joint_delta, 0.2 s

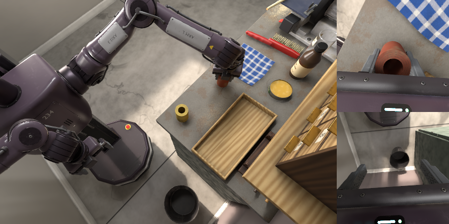R joints 131 12 -94 118 -73 37 -159, 306 31 136, 0 0 -100, 0 100 0, 110. L joints -30 131 -11 74 -59 37 33, 407 650 48, -9 15 -98, 86 50 -1, 51. Torso joints 643. Camera 614 190 778, -35 21 -91, 71 70 -11

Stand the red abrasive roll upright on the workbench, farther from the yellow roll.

R500501501502500500501500 L456502515459516514496491
